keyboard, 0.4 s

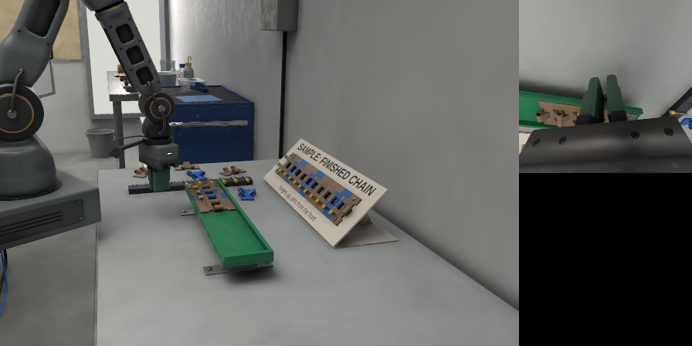R -230 367 1094, -1 100 0, -66 -1 75, 8. Base. Camera 459, 1 29 96, 100 -2 0

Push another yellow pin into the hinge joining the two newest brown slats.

> d38 f16 s49 e20 x8
